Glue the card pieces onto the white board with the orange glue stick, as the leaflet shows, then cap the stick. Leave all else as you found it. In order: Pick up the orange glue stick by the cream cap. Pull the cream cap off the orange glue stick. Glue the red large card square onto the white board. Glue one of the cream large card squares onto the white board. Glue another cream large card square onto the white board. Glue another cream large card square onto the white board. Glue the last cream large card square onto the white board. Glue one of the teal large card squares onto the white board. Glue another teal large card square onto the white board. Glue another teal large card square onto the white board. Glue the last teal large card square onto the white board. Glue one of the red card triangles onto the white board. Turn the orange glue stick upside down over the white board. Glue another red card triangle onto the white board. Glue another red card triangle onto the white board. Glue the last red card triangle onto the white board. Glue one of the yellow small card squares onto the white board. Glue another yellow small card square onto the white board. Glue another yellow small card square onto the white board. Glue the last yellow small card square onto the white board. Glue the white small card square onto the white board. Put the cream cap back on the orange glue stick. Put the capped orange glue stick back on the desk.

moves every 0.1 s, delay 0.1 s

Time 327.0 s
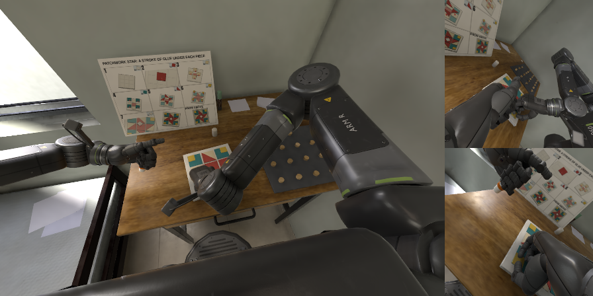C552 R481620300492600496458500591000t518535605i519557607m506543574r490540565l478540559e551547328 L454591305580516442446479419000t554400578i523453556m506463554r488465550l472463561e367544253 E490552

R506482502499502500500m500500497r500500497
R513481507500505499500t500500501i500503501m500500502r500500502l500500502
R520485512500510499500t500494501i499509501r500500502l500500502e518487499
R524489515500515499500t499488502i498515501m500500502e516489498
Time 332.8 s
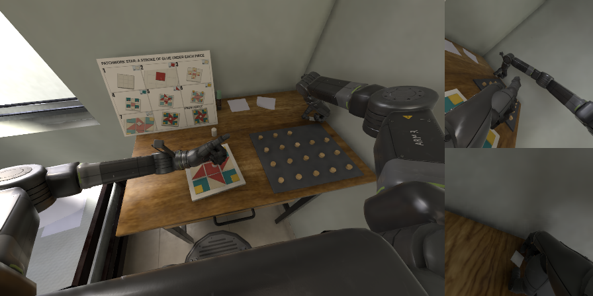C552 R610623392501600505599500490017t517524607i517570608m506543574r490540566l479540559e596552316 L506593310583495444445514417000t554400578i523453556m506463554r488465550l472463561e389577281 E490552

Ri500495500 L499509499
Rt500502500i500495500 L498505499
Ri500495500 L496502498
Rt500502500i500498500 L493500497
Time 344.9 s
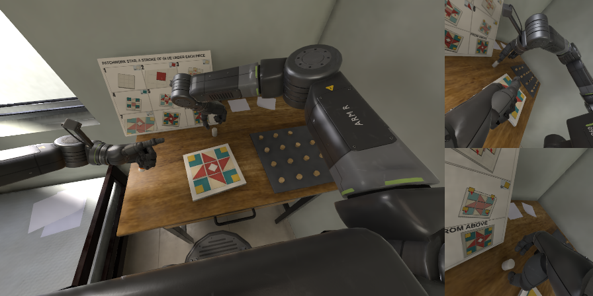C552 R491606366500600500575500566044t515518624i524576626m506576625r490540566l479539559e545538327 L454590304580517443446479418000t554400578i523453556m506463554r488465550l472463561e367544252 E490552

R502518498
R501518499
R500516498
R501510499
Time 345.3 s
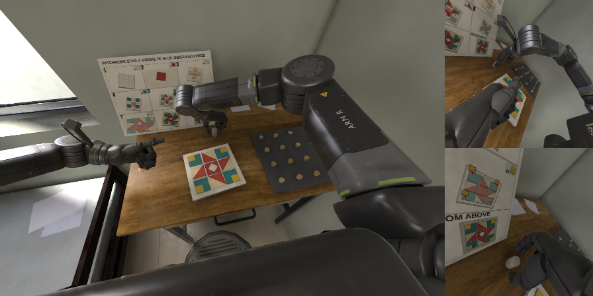C552 R491615365500600500575500566044t515518624i524576626m506576625r490540566l479539559e545544327 L454590304580517443446479419000t554400578i523453556m506463554r488465550l472463561e367544252 E490552

hold
hold
hold
hold
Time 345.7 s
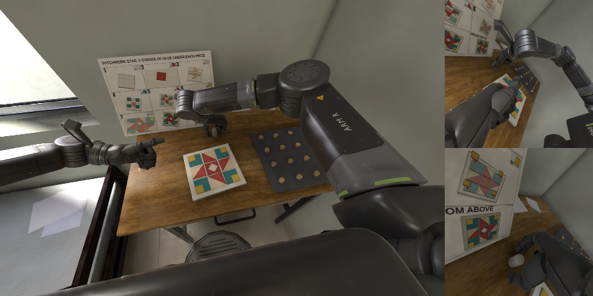C552 R491617365500600500575500566044t515518624i524576626m506576625r490540566l479539559e545545327 L454590304580517443446479418000t554400578i523453556m506463554r488465550l472463561e367544252 E490552

Rt500502500i500496500m500497500
Rt500505500i500494500m500495500
Ri500494500m500495500
Rt500504500i500494500m500495500
Rt500504500i500494500m500495500
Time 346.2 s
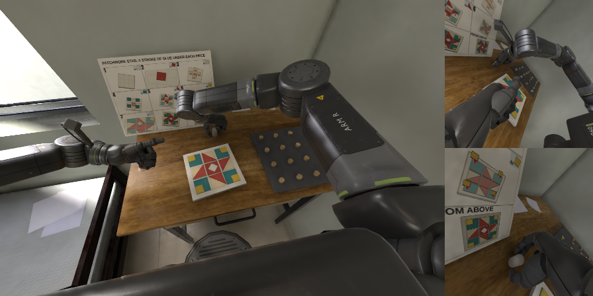C552 R491617365500600500575500566034t515522624i524570626m506571625r490540566l479539559e545545327 L454590304580517443446479418000t554400578i523453556m506463554r488465550l472463561e367544252 E490552

Rt500504500i500494500m500495500
Rt500504500i500494500m500495500
Rt500504500i500494500m500495500
Rt500504500i500494500m500495500
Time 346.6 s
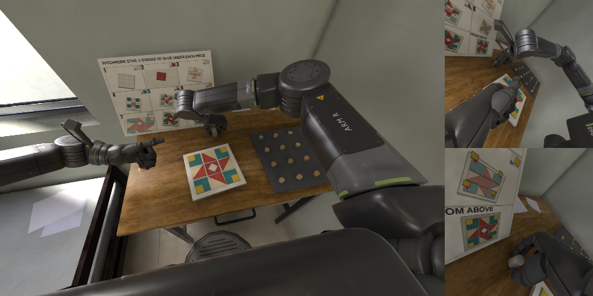C552 R491617365500600500575500566022t515526624i524562626m506565625r490540566l479539559e545545327 L454590304580517443446479419000t554400578i523453556m506463554r488465550l472463561e367544252 E490552

Rt500505500i500493500m500495500
Rt499500500i500498499m500495500
Rm500495500
Rt500503500i499496499m500499500
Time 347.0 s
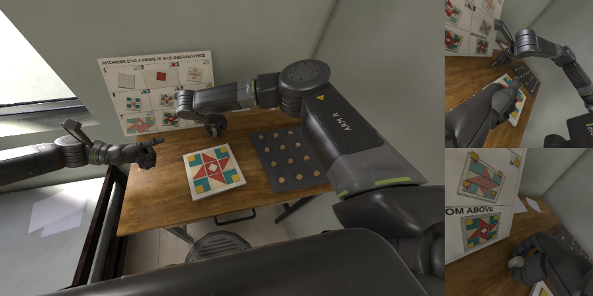C552 R491616365500600500575500566018t515527625i524559626m506560626r490540566l479539559e545545327 L454590304580517443446479419000t554400578i523453556m506463554r488465550l472463561e367544252 E490552

Rt501512498i499493499m500498499r500500499l500500499
Rt502518495i499491498m500496497r500500497l501500497
Rm500495497
R501496499t502517495i498490497m500493497r500500497
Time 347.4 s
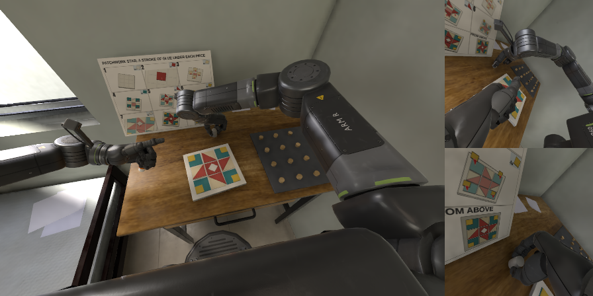C552 R491616365500600500575500566015t515529625i525558626m506560625r490540564l479539557e545545327 L454590304580517443446479418000t554400578i523453556m506463554r488465550l472463561e367544252 E490552

R501489499i497489497m500492497r500500497l501501498
R501482499l501500498
R502480499i497489496r500500497l500500498
R501477499r500500497l500500498e502484498
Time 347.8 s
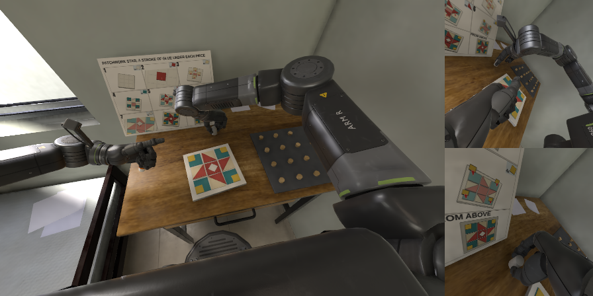C552 R491612365500600500575500566015t515529625i524558627m507560625r490540561l479540555e545543327 L454590304580517443446479419000t554400578i523453556m506463554r488465550l472463561e367544252 E490552

R500471499t503517495l500500498
R499462498499499500500
R497455496499498500500t503518495r500501498l500501498
R496451495497495502500
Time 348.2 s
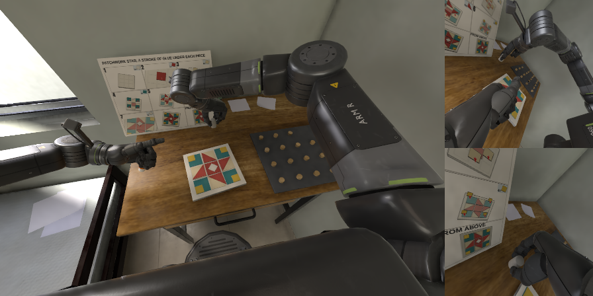C552 R491599365500600499574500567015t515529625i524558626m507559625r490540559l479540553e546536326 L454590304580517443446479419000t554400578i523453556m506463554r488465550l472463561e367544252 E490552

R494451494494490503500
R494451495492486504500i498489496r500501499l500501499e507475494
R492451494491485504500
R491451493491485505500
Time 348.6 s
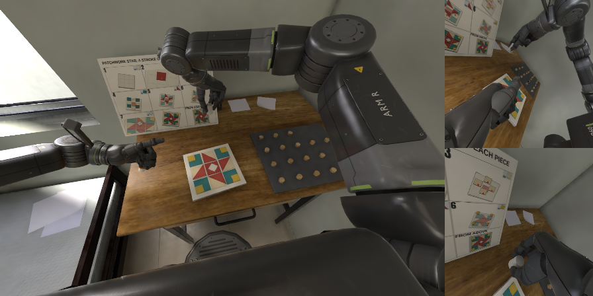C552 R487578362496599489562511578015t515529625i525557626m507559625r490541557l478541551e549524324 L454590304580517443446479418000t554400578i523453556m506463554r488465550l472463561e367544252 E490552

R491451492492485506500m499492496r499501499l500501500
R491452493492485507500
R491452493492485507500
R492455494492486506500e497484492
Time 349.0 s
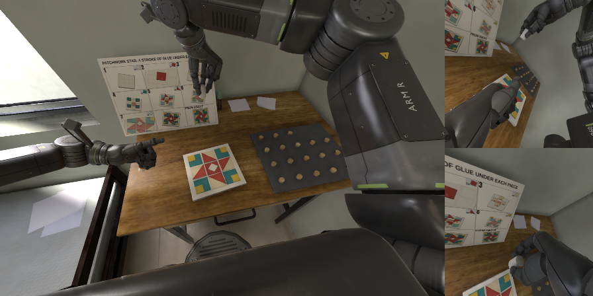C552 R483561359492597478545523586014t515529625i525557626m506559625r490542556l478542551e550519322 L454590304580517443446479419000t554400578i523453556m506463554r488465550l472463561e367544252 E490552

R494460494494488506500
R496471495496491505500
R499486497
R501496499
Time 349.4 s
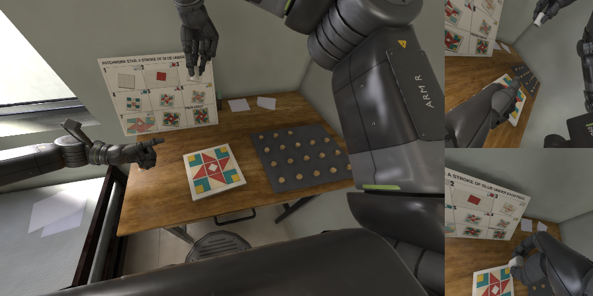C552 R480547357489595469530533590014t515529625i525557626m506559625r490542556l478542551e549514320 L454590304580517443446479418000t554400578i523453556m506463554r488465550l472463561e367544252 E490552

hold
hold
L502498504508500501500
L503497508516499503500
L504497511521499504500
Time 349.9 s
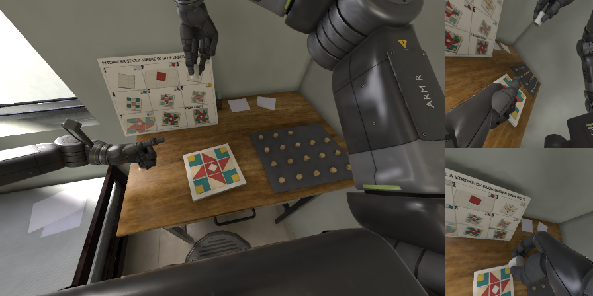C552 R480547357489595469530533590014t515529625i525557626m506559625r490542556l478542551e549514320 L454590306580521444446484417000t554400578i523453556m506463554r488465550l472463561e367545252 E490552

L505497511521499504500
L505497511521499504500
L504497511520500504500
L504498511520501504500
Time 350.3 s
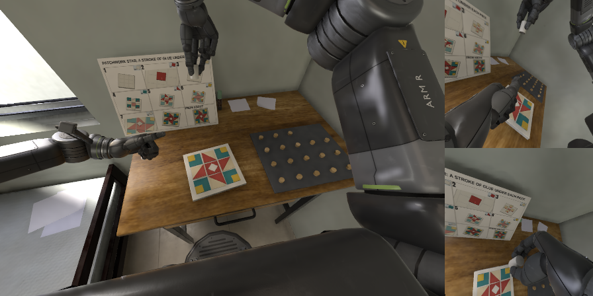C552 R480547357489595469530533590014t515529625i525557626m506559625r490542556l478542551e549514320 L455590310579538453448503415000t554400578i523453556m506463554r488465550l472463561e367545252 E490552

L505498511521501504500
L505497511521501505500
L505497510520501505500
L505497510520501505500
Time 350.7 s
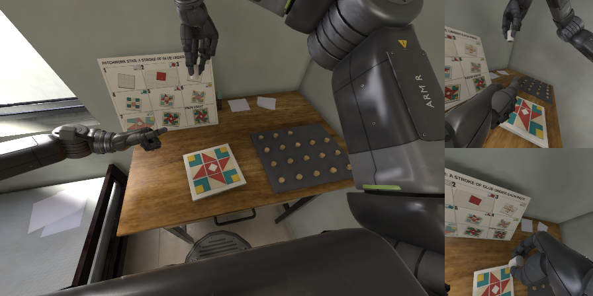C552 R480547357489595469530533590014t515529625i525557626m506559625r490542556l478542551e549514320 L457590316575557467445526421000t554400578i523453556m506463554r488465550l472463561e367546253 E490552

L505498510520502506500
L505498511521503506500
L505498510519503506500
L503499506512502504500
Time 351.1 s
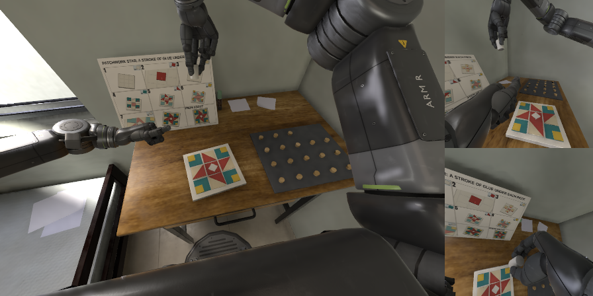C552 R480547357489595469530533590014t515529625i525557626m506559625r490542556l478542551e549514320 L458590321569570482440542432000t554400578i523453556m506463554r488465550l472463561e368547254 E490552

Rt503519495i497489496m500493498r500501500
L501499499
hold
hold
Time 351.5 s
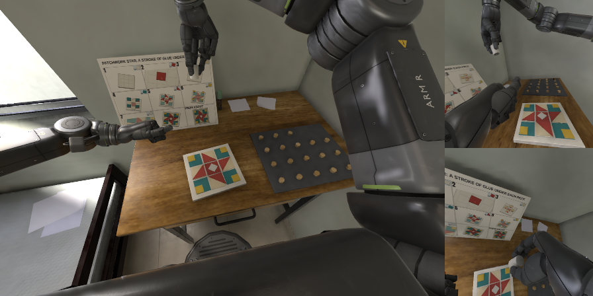C552 R480547357489595469530533590014t515529625i525557626m506559626r490543556l478542551e549514320 L458590323567573486438546436000t554400578i523453556m506463554r488465550l472463561e368547255 E490552

Rt503519494i497488496m500492496
Rt503520494e499500500 Le499508498
Le499516496
Le498520494
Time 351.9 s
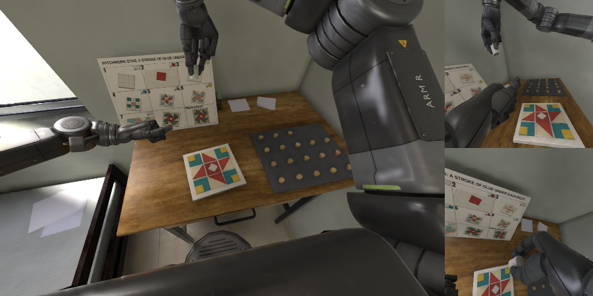C552 R480547357489595469530533590014t515529625i525557627m507559625r490543556l478542551e549514319 L458590323567573486438545436000t554400578i523453556m506463554r488465550l472463561e368550254 E490552

Le499521495
Le500519496
Le500521495
Le501521496
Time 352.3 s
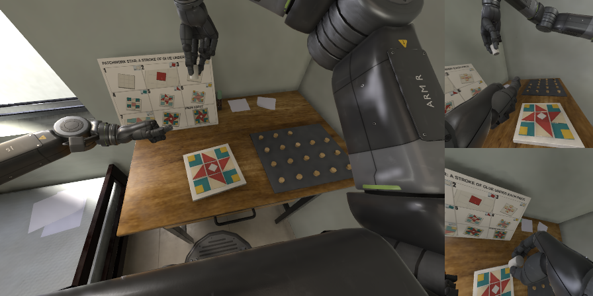C552 R480547357489595469530533590014t515529625i525557627m507559625r490543556l478542551e549514320 L458590323567573486438545436000t554400578i523453556m506463554r488465550l472463561e368558252 E490552

Le502521497
Le502519497
Le503521497
Le504522497
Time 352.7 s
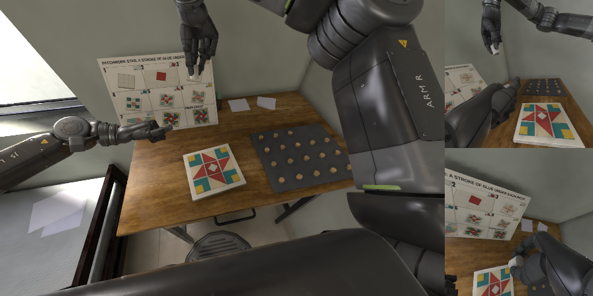C552 R480547357489595469530533590014t515529625i525557627m507559625r490543556l478542551e549514320 L458590323567573486438545436000t554400578i523453556m506463554r488465550l472463561e368564251 E490552

Le505524497
Le506524498
Le505519498
hold
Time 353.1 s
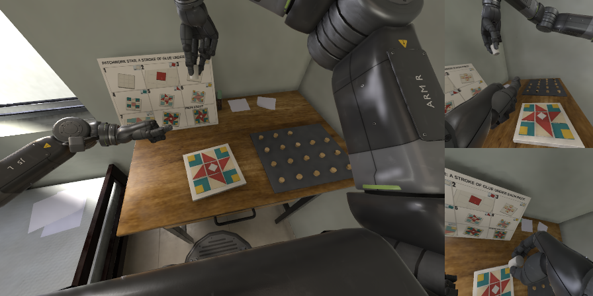C552 R480547357489595469530533590014t515529625i525557627m507559625r490543556l478542551e549514320 L458590323567573486438545436000t554400578i523453556m506463554r488465550l472463561e370575250 E490552

hold
hold
L503499504508501503500
L504498508516503506500
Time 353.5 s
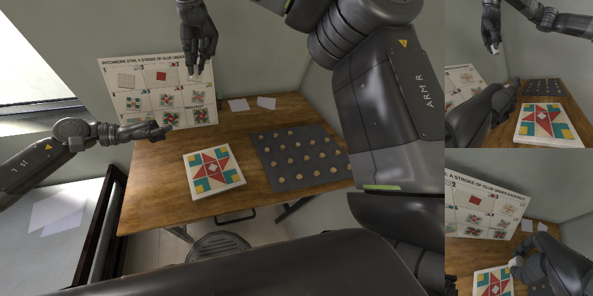C552 R480546357489595469530533590014t515529625i525557627m507559625r490543556l478542551e549514320 L458590323567573487438546436000t554400578i523453556m506463554r488465550l472463561e371576250 E490552

L506498510519504508500
L506498510519504508500
L505498511519504508500
L505498510520504509500
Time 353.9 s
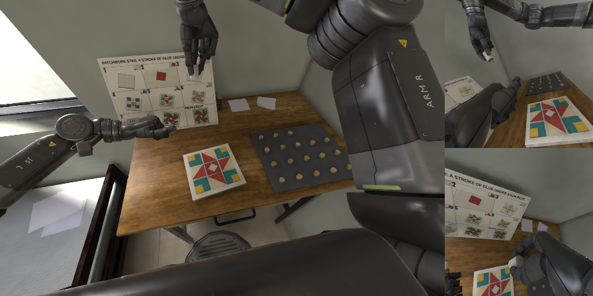C552 R480547357489595469530533590014t515529625i525557627m507559625r490543556l478542551e549514320 L459590327560580501431552450000t554400578i523453556m506463554r488465550l472463561e372576253 E490552

L505499510519504509500
L505499510519504510500
L505499511518504510500
L506499510518504510500
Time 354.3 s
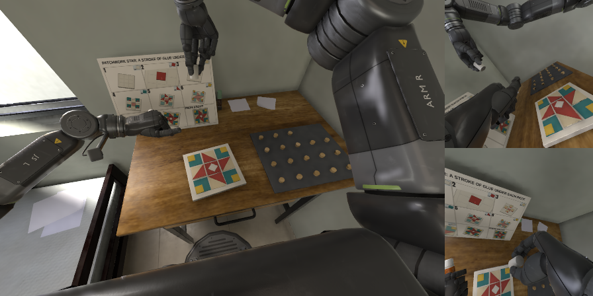C552 R480547357489595469530533590014t515529625i525557627m507559625r490543556l478542551e549514320 L460590333549584522420553472000t554400578i523453556m506463554r488465550l472463561e374577257 E490552

L506500510518504511500
L506499510518504511500
L505499510517504512500
L505499510517504512500
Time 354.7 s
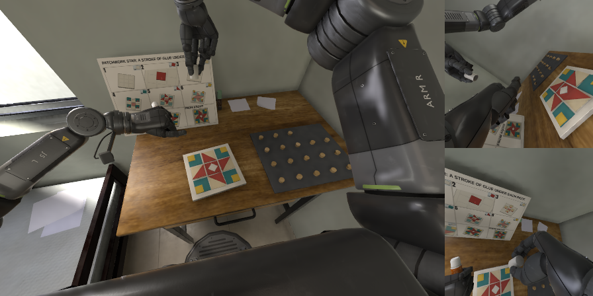C552 R480547357489595469530533590014t515529625i525557627m507559625r490543556l478542551e549514319 L462591338539584538413547487000t554400578i523453556m506463554r488465550l472463561e375577259 E490552

Rt504520494i496487495 L505500510517504513500
L506500510516504513500
L505500510516504513500
L505500511516504513500
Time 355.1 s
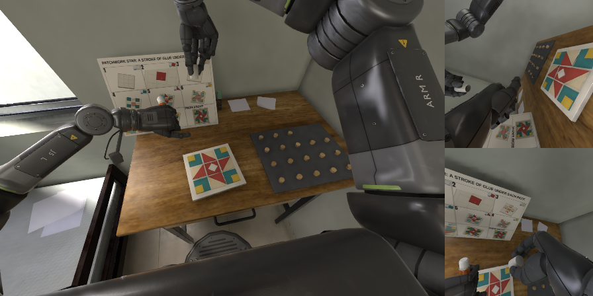C552 R480547357489595469530533590015t516529625i524558627m507559625r490543556l478542551e549514319 L463591343528579555405532501000t554400578i523453556m506463554r488465550l472463561e376576263 E490552

Rt502521493 L506500511516504514500
L506500511515503514500
Rt502522493 L505500510515502514500
Rm499492497 L505501510515502515500
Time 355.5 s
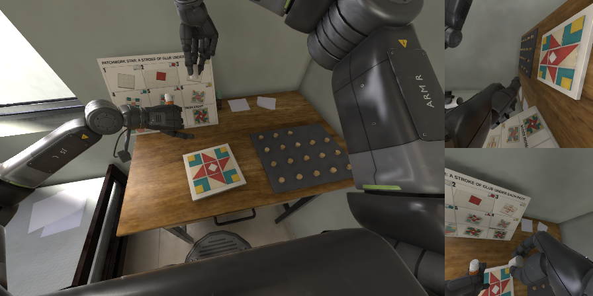C552 R480547357489595469530533590015t516529625i524558627m507559625r490543556l478542551e549514319 L464591349517569570401513511000t554400578i523453556m506463554r488465550l472463561e378575267 E490552

L505501510515502515500
R500500498 L506501511515502515500
R494505496 L505501511514502515500
R486512492 L505500510513501515500
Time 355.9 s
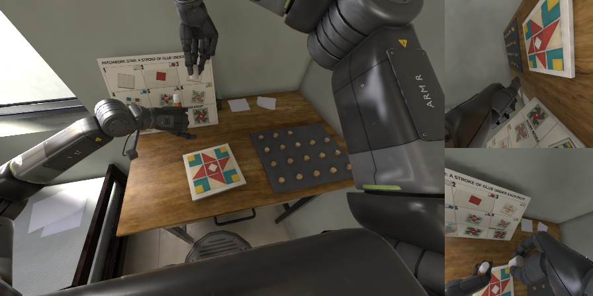C552 R480547357489595469530533590014t516529625i524558627m506559625r490543556l478542551e548514320 L465591354505553584402486515000t554400578i523453556m506463554r488465550l472463561e382575272 E490552

R481520489 L503500506509500510500
R481524487
R488516491
R495506495
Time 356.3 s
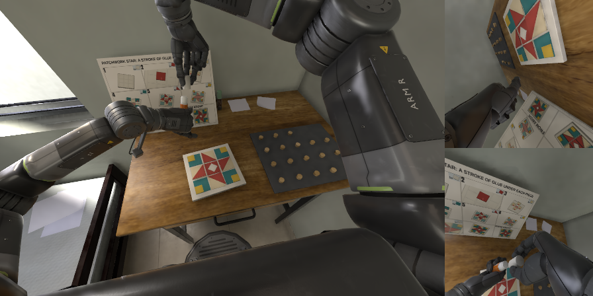C552 R473554354489595469530533590014t516529625i524558627m506559625r490543556l478542551e545517320 L466591357500545589404474513000t554400578i523453556m506463554r488465550l472463561e383575274 E490552

hold
Rt501522493i498487495
R502499499
hold
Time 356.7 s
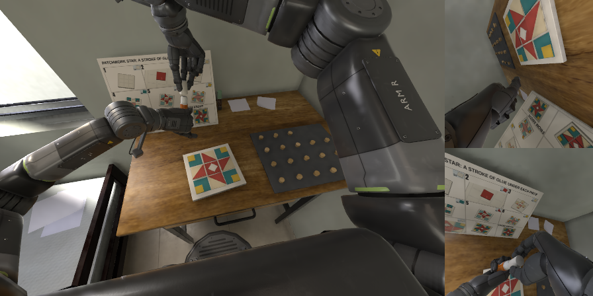C552 R472556353489595469530533590014t516529625i524558627m506559625r490543556l478542551e544518321 L466591357500545589404474513000t554400578i523453556m506463554r488465550l472463561e383575274 E490552

hold
R503501499502502503500
R504503500503503506500
R504503500
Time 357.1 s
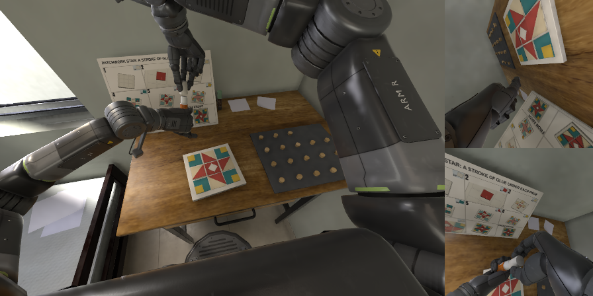C552 R472556353486595471530532590014t515529625i525557626m506559626r490543556l478542551e547518321 L466591357500545589404474513000t554400578i523453556m506463554r488465550l472463561e383575274 E490552

R503500499501501503500
hold
R501499499
hold
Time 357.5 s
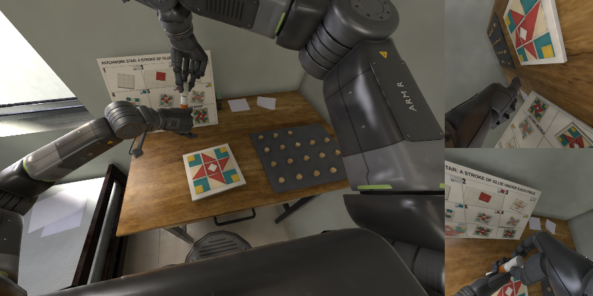C552 R472557353482594473530532590014t515529625i525557626m506559626r490543556l478542551e548519322 L466591357500545589404474513000t554400578i523453556m506463554r488465550l472463561e383575274 E490552

hold
hold
R501501498
R501503497
R501505497
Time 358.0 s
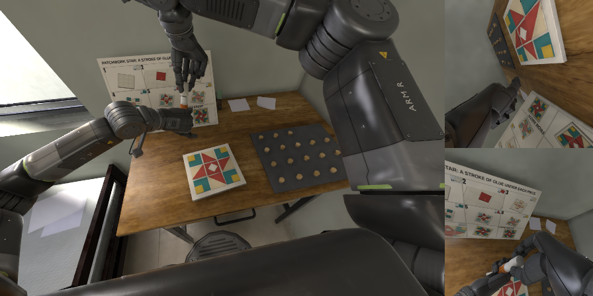C552 R472558353482594472530532590014t515529625i525557626m506559626r490543556l478542551e548519322 L466591357500545589404474513000t554400578i523453556m506463554r488465550l472463561e383575274 E490552

R501505497
R500505497
R500505497e499499500
R500505497
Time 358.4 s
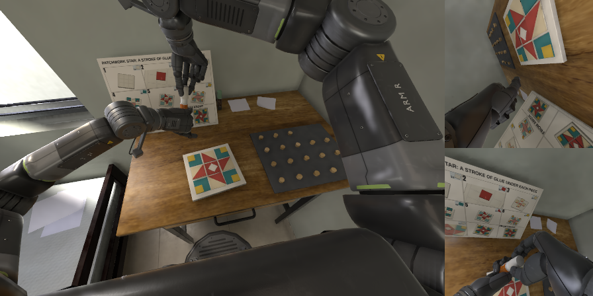C552 R472560352482594473531532590014t515529625i525557626m506559626r490543556l478542551e548520322 L466591357500545589404474513000t554400578i523453556m506463554r488465550l472463561e383575274 E490552

R501504497
R501504497
R501504497t504522493
R501505497
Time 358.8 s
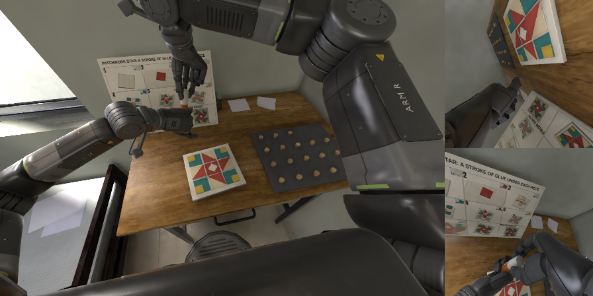C552 R471562351482594472530532590014t515529625i525557626m506559626r490543556l478542551e549521322 L466592357500545589404474513000t554400578i523453556m506463554r488465550l472463561e383575274 E490552

R501505497
R500505497
R500506497
hold
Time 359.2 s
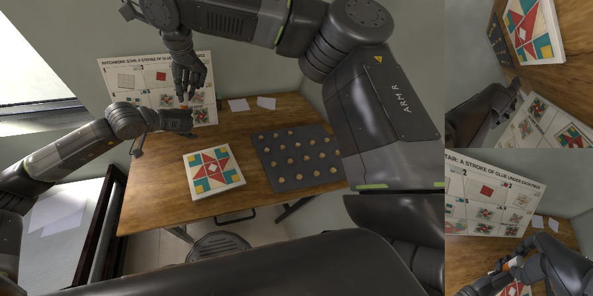C552 R471564351482594473530532590014t515529625i525557626m506559626r490543556l478542551e549521323 L466592357500545589404474513000t554400578i523453556m506463554r488465550l472463561e383576273 E490552

R501504497
hold
L502495499499500500500
hold
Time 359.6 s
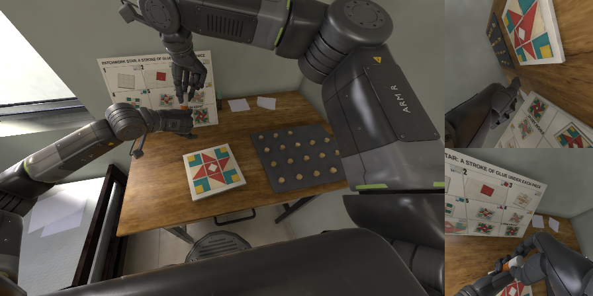C552 R471564351482595473530532590014t515529625i525557626m506559625r490543556l478542551e549521323 L466592357500544590404474513000t554400578i523453556m506463554r488465550l472463561e383576273 E490552

hold
R501500499
R502497500
hold
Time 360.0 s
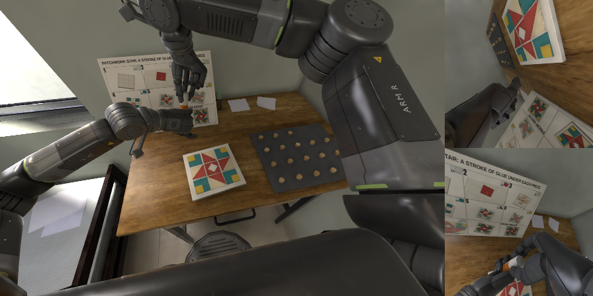C552 R471563351482594473530532590014t515529625i525557626m506559625r490543556l478542551e549521323 L466591357500544590404474513000t554400578i523453556m506463554r488465550l472463561e383576274 E490552

hold
hold
Li500500501m499498502r500500503l500499501
Lt504502501i499500520m499495525r501497525l499492515
L501499499t507503502i500481542m499476547r500479546l497477527
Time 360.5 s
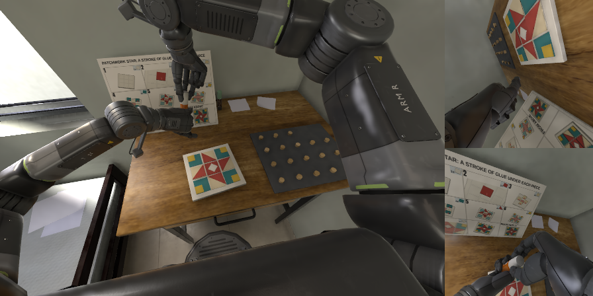C552 R471563351482594473530532590014t516529625i525557626m506559625r490543556l478542551e549521323 L466591357500545590404474513000t554400578i523454557m506463556r488465552l472463562e383575274 E490552

Lt510504502i500471542m500454550r499458550l497474525
Lt506503501i501465529m500461532r498460532
Lt503501500i501480510m500474511r499477511l498490505
Li501490503m500490503r499490502l499493502
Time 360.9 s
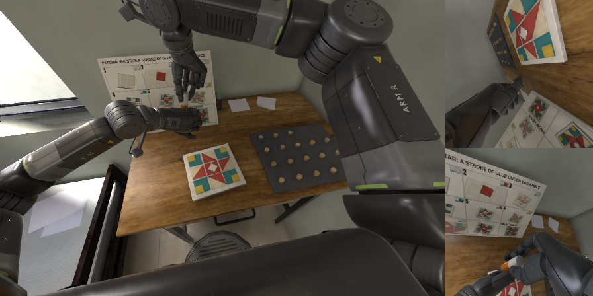C552 R471564351482594473531532590014t516529625i525557626m506559626r490543556l478542551e549521323 L466591357500545589404474513000t563404580i523429601m505426608r488432604l470438589e383575274 E490552

Lt501500500i500497501
hold
Rt501522493i496487495
hold
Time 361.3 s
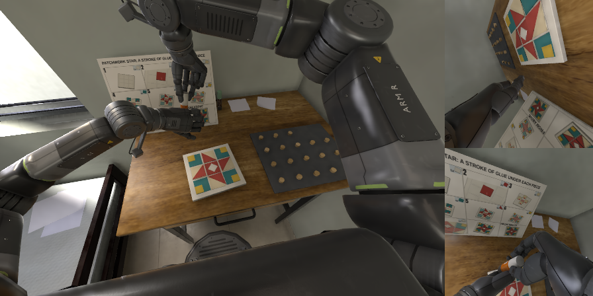C552 R471564351482594473530532590014t516529625i525557626m506559626r490543556l478542551e549521323 L466591357500545589404474513000t564404580i523420605m505416611r487422606l469432591e383575274 E490552

hold
hold
L503497493
L505495487
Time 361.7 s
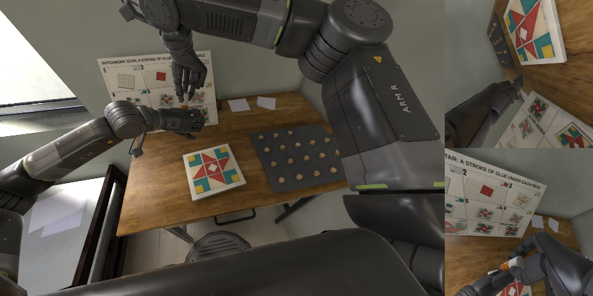C552 R471564351482594473530532590014t515529625i524557626m506559626r490543556l478542551e549521323 L466591357500545589404474513000t564404580i523420605m505416611r487422606l469432591e383575274 E490552

L507493483
L507493483
L507493483
L507494485
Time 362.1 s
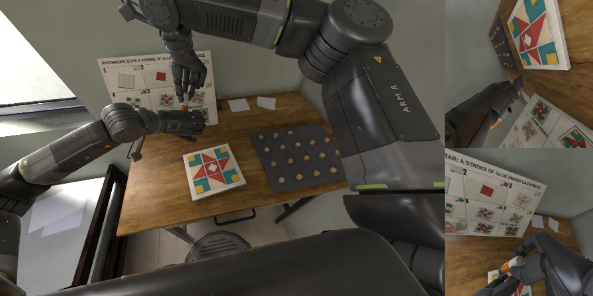C552 R471564351482594472530532590014t515529625i524557626m506559626r490543556l478542551e549521323 L468589352500545589404474513000t564404580i523420605m505416611r487422606l469432591e382575273 E490552

L505495490
hold
hold
hold
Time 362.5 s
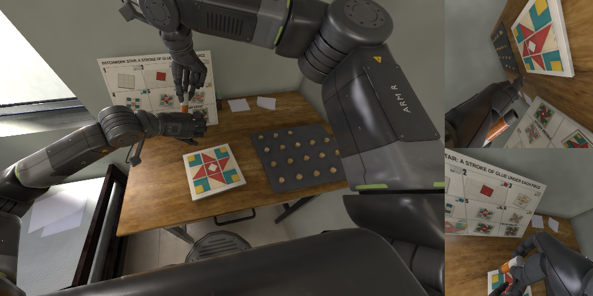C552 R471564351482594472530532590014t515529625i524557626m506559626r490543556l478542551e549521323 L469588348500545589404474513000t564404580i523420605m505416611r487422606l469432591e382576273 E490552

L504502485
R504499499 L505504471e494502490
R521502501 L498503463
R540505504 L487499464
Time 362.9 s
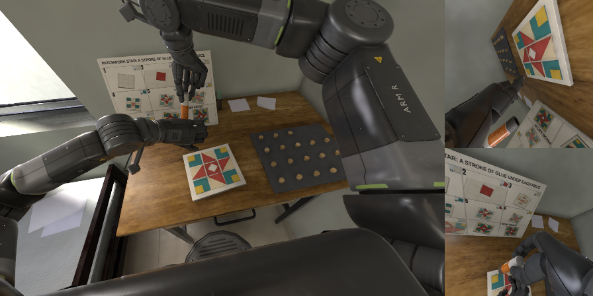C552 R472564351482594472530532590014t515529625i524557626m506559626r490543556l478542551e549521323 L470589340500545589404474513000t564404580i523420605m505416611r487422606l469432591e381576270 E490552

R553507507501503498500 L471497469
R556507508502506497500e543501496 L458495475
R555506507502507496500 L449496481
R554505506502508496500 L449497486
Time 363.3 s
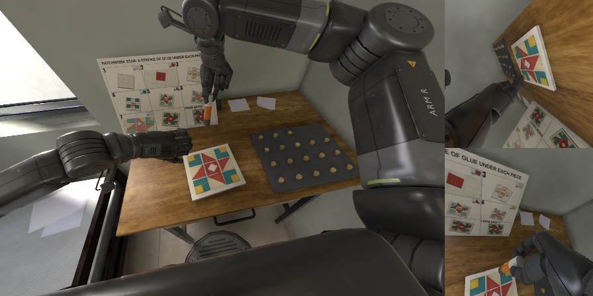C552 R495567355483596476537529588014t515529625i524557626m506559626r490543556l478542551e569523322 L454588328500545589404474513000t564404580i523420605m505416611r487422606l469432591e368569248 E490552

R554504506502508496500 L467498493
R555505508503508496500 L486499498
R556505508503507496500e537503487
R556505508502507496500e537503485
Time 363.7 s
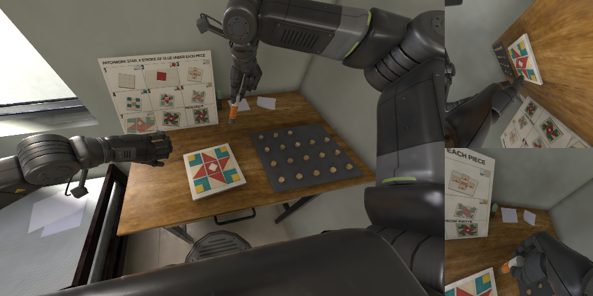C552 R517570358486597481548523585014t515529625i524557626m506559626r490543556l478542551e586525318 L445588327500545589404474513000t564404580i523420605m505416611r487422606l469432591e365564239 E490552

R555504507502507497500e534504484
R554504506502508497500
R554504506503508497500
R554504506503508496500
